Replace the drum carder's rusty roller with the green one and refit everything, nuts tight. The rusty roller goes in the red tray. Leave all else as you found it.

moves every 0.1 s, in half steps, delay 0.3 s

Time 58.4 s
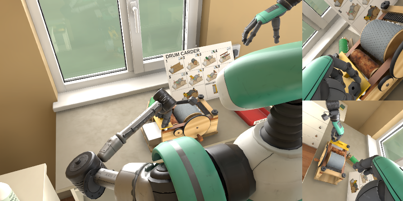C537 R600594465500600500400500495096t515488623i521606624m504606625r487607622l472604602e648601412 L507666434500600500504500400004t502467625i527440625m507455571r490460564l479461558e447636351

Lt508493499i497504498
hold
Lt500501499i501496500
Lt498503499i503494500
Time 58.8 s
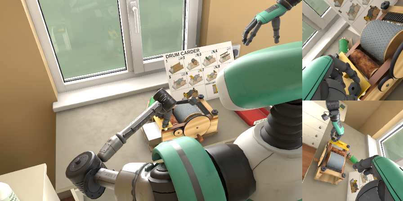C537 R600594465500600500400500495096t515488623i521606624m504606625r487607622l472604602e648601412 L508666434500600500504500400008t505469625i524438625m507455571r490460564l479461558e447636351

Lt497502499i503495500
Lt496500500i504499500
Lt495497500i505503500
Lt494495500i505505500
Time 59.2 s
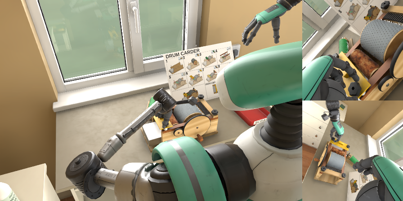C537 R600594465500600500400500495096t515488623i521606624m504606625r487607622l472604602e648601412 L507666434500600500504500400013t504472624i526432625m507455571r490460564l479461558e447636351

Lt497495500i503505500
Lt501494500i499505499
Lt506492500i496507499
Lt508491499i494509498
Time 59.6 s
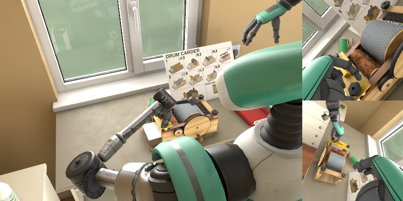C537 R600594465500600500400500495096t515488623i521606624m504606625r487607622l472604602e647601412 L507666434500600500504500400007t497468624i532436625m507455571r490460564l479461558e447636351

Lt508494500i496505499
hold
hold
Lt507494500
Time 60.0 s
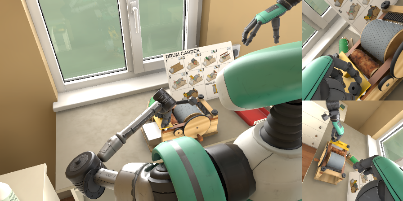C537 R600594465500600500400500495096t515488623i521606624m504606625r487607622l472604602e647601412 L507666434500600500504500400002t500465624i529441625m507455571r490460564l479461558e447636351

Li497504499
hold
hold
Lt507494499
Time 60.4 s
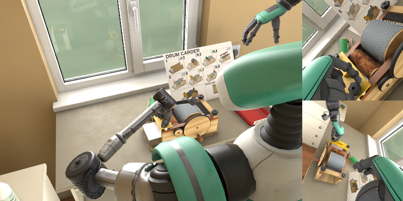C537 R600594465500600500400500495096t515488623i521606624m504606625r487607622l472604602e648601412 L507666434500600500504500400003t501466625i528440625m507455571r490460564l479461558e447636351

hold
Lt505493499
Lt501497500i501501499
Lt497501500i504496500
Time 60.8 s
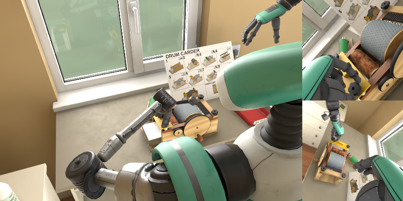C537 R600594465500600500400500495096t515488623i521606624m504606625r487607622l472604602e648601412 L507666434500600500504500400004t501467625i527439625m507455571r490460564l479461558e447636351

Lt498502500i503495500
Lt502505500i498493500
Lt509507500i492493500
Lt513507500i487494500
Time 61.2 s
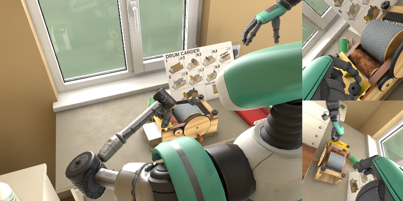C537 R600594465500600500400500495096t515488623i521606624m504606625r487607622l472604602e648601412 L508666434500600500504500400007t499468625i530436625m507455571r490460564l479461558e447636351

Lt501500500i499500500
Lt499500500i500501500m500500501
Lt505502499i496500500m500501503r500500502l500500501
Lt509504499
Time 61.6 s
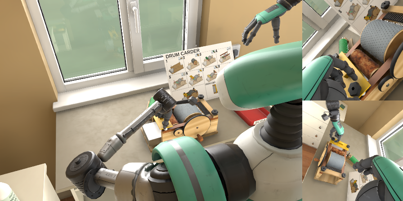C537 R600594465500600500400500495096t515488623i521606624m504606625r487607622l472604602e648601412 L507666434500600500504500400017t509474625i521429625m507455571r490460564l479461558e447636351

Lt507491500i494498500l500500501
Lt502495500i497503500
Lt501495500
Lt500500499i499504500
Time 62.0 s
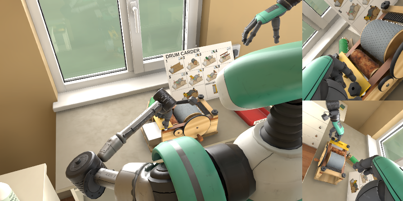C537 R600594465500600500400500495096t515488623i521606624m504606625r487607622l472604602e648601412 L507666434500600500504500400016t514474624i517429625m507456574r490460566l479461559e447636351

Li500502500
Lt501495499i501504499
Lt501490498i501508498m500500497r500500497l501500498
Lt501486497i501510498
Li501510498m500500497r500500497l501500497
Lm500500497r500500497
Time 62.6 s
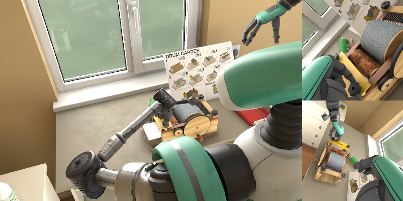C537 R600594465500600500400500495096t515488623i521606624m504606625r487607622l472604602e647601412 L507666434500600500504500400011t515471624i515433625m507456573r490460565l479461559e447636351

Lm500500497l501500498
Lm500500497r500500497l500500498
Lm500500497l500500498
Lm500500497r500499497l500500498
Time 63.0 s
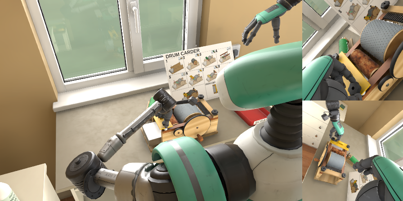C537 R600594465500600500400500495096t515488623i521606624m504606625r487607622l472604602e648601412 L508666434500600500504500400010t515470624i515433625m507456570r490460562l479461556e447636351

L500498500
L500496498m500500497r500499498l500499498
L500494498
Lt501489497m500499498r500499498
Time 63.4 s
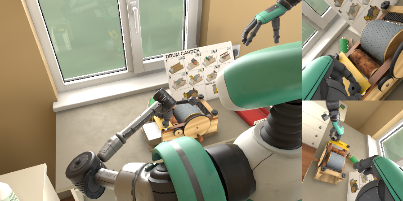C537 R600594465500600500400500495096t515488623i521606624m504606625r487607622l472604602e648601412 L507666434500600500504500400010t515470624i515433625m507456566r490459559l479461553e447636351

L500492500
L500490500r499499499l500499499
L500488500
L500484500
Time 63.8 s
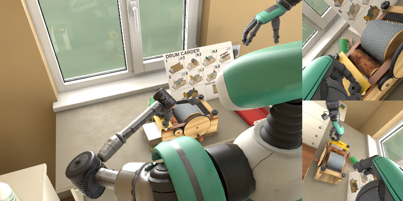C537 R600594465500600500400500495096t515488623i521606624m504606625r487607622l472604602e647601412 L507666434500600500504500400011t515470624i515433626m507456563r490458557l478460552e447636351

L500502498
hold
L500512498t501493499i501505499m500500501
Lm500500502r500500501l501500501
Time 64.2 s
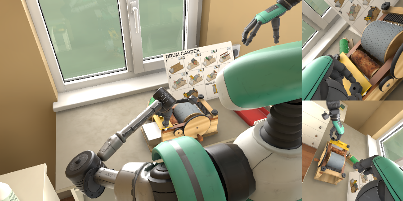C537 R600594465500600500400500495096t515488623i521606624m504606625r487607622l472604602e647601412 L507664434500600500504500400009t515469624i515435625m507455563r490458556l478459551e447635351

hold
Lm500501503r500500502l501501502
hold
L500516498
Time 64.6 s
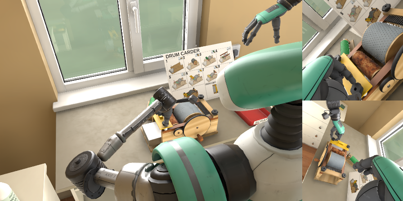C537 R600594465500600500400500495096t515488623i521606624m504606625r487607622l472604602e648601412 L507664434500600501504501400008t514469624i515435625m507455565r490458557l479459552e447636351

L500518498496502501500
Lt502493498r500500501l500500501
hold
hold
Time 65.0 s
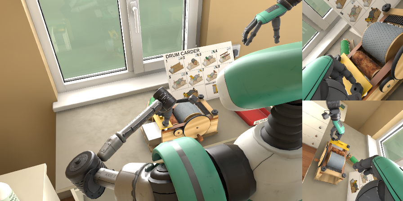C537 R600594464500600500400500495096t515488623i521606624m504606625r487607622l472604602e648601412 L508664434500600500503500400008t514469624i515434625m507456567r490458558l479460553e447636352

hold
Lt501496499i501504499m500500501r500500501l500500501
Lt500504500i500496500m500500502r500500502l500500502
Lt498505500i501495500m500500503r500500503
Lt494503500i506498500m500500503l501500502
Lt488498500i511503500m500500503r500501502
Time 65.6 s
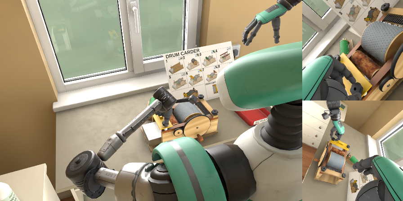C537 R600594465500600500400500495096t515488623i521606624m504606625r487607622l472604602e648601412 L508664434500600500503500400010t514470624i515432625m507456568r490458560l478460555e447636352

Lt486493500i513507500l500501502
Lt490491500i510508500m500500502r500500502
Lt497491500i503507500
Lt505491500i497508499
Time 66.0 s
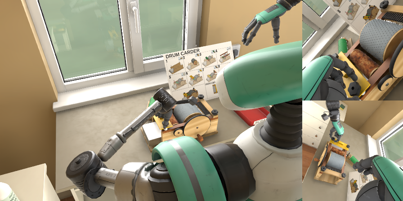C537 R600594465500600500400500495096t515488623i521606624m504606625r487607622l472604602e647601412 L508666433500600499503499400011t503470624i527433625m507457571r490459563l478460557e447636351

Lt508490499i494509498m500500501r500500501l501500501
Lt509493499i496506498
Li496505498
Lt509495499i495504498
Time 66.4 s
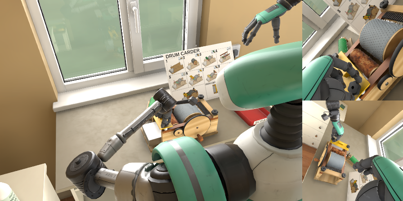C537 R600594465500600500400500495096t515488623i521606624m504606625r487607622l472604602e647601412 L508666433500600499503499400001t500464625i528440626m507457573r490458565l478461559e447636351

Lt510494499i494504498
Lt511494498i494504498
Lt511493498i494506498
Lt511492497i494507497m500499501r500500501
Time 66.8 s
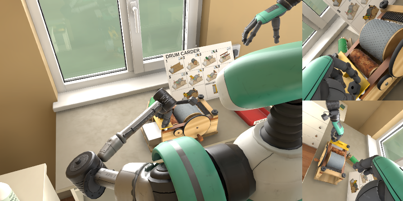C537 R600594465500600500400500495096t515488623i521606624m504606625r487607622l472604602e648601412 L508666433500600499503499400005t503467625i525437626m507457573r490458565l479461559e447636351

Lt509491497i495508497
Lt507490497i497509498
Lt502499500i498501500
Lt501503500i499498500
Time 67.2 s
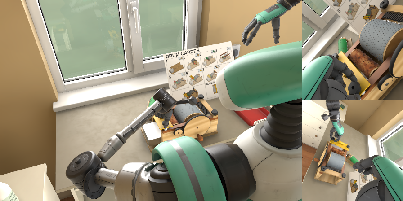C537 R600594465500600500400500495096t515488623i521606624m504606625r487607622l472604602e647601412 L507666433500600499503499400010t514470625i517433625m507456574r490459566l479461559e447636351

Lt500504500i500497500
Lt496502499i503498499
Lt489499500i509501500
Lt485495500i514505500
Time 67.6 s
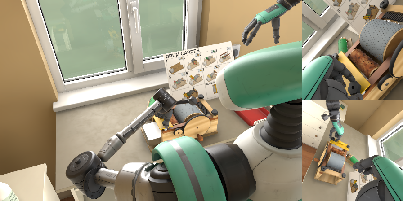C537 R600594465500600500400500495096t515488623i521606624m504606625r487607622l472604602e647601412 L508666433500600499503499400014t516472625i515430626m507456574r490459566l479461559e447636351

Lt486492500i513508500
Lt494492499i507508499
Lt501491499i499508499
Lt507490499i495509498
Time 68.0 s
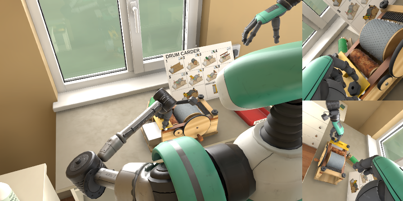C537 R600594465500600500400500495096t515488623i521606624m504606625r487607622l472604602e648601412 L508666433500600499503499400009t500469625i529434626m507456574r490459566l479461559e447636351

Lt509493500i495507499
Lt509494500i496505499l500500501
Lt509495499i496505498
Lt509494499i495505498
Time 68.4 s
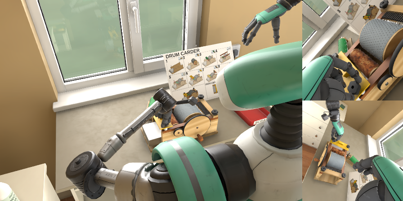C537 R600594465500600500400500495096t515488623i521606624m504606625r487607622l472604602e648601412 L508666433500600499503499400001t501464625i528439626m507456574r490459566l479461559e447636351

Lt510494498i494505497
Lt510493498i493505498
Lt510492497i493506497
Lt510491497i494508498
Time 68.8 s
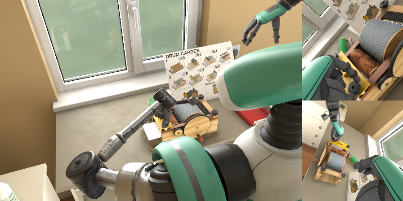C537 R600594465500600500400500495096t515488623i521606624m504606625r487607622l472604602e648601412 L508666433500600499503499400007t506468625i524435626m507456574r490458566l478461560e447636351

Lt508490497i496509498
Lt504499500i498501500
Lt502502500i499499500
Lt501504499i499497499
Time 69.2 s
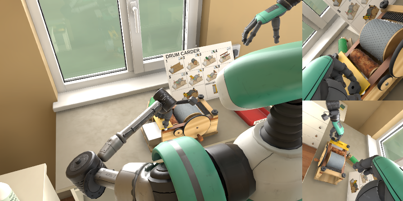C537 R600594465500600500400500495096t515488623i521606624m504606625r487607622l472604602e647601412 L507666433500600499503499400010t514469625i515432626m507456574r490458566l478461560e447636351

Lt498503499i501498499
Lt492501500i507500500
Lt486497500i513504500
Lt485492500i514507500
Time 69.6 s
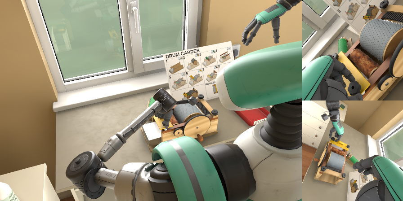C537 R600594465500600500400500495096t515488623i521606624m504606625r487607622l472604602e648601412 L508666433500600499503499400015t516473624i515429625m507456574r490458566l478461560e447636351

Lt490491500i509508500
Lt499491500i502508500
Lt505491499i496509498
Lt508491499i495509498
